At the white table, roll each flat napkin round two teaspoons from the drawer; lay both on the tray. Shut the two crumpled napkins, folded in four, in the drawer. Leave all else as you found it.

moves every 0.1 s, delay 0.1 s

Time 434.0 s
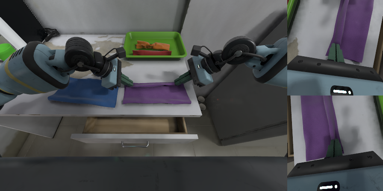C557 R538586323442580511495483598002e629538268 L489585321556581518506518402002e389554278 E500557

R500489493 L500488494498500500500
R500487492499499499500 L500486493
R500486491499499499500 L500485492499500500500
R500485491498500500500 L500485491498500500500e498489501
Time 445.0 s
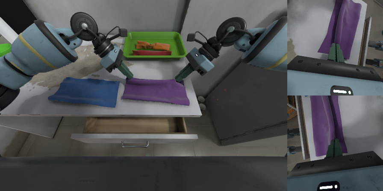C557 R539583325443580483500521598002e621538277 L490579325557580483500480402002e400551286 E500557

hold
L500501501
R500500500501501500500 L500501502
R500500501502501500500e502496498 L500502503501500500500
R501501502503501500500 L500502504503501500500
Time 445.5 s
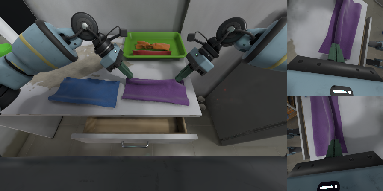C557 R539583325443580484501520598002e621537276 L490580326557580484500480402002e400551286 E500557

R500501503503501500500 L500503504503501500500
R500502502503501500500 L500504505503501500500
R500501502503501500500 L500503506504501500500
R500501502503501500500 L500503505503501500500
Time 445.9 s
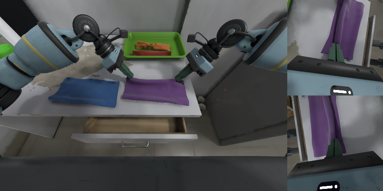C557 R539584327442581489502515599002e622537275 L490581328557581487498486401002e400552286 E500557

R500501502503501500500 L500503505503501500500
R500501503504501500500 L500503505503501500500
R500501503504501500500 L500503505503501500500
R500501502503501500500 L500503505504501500500
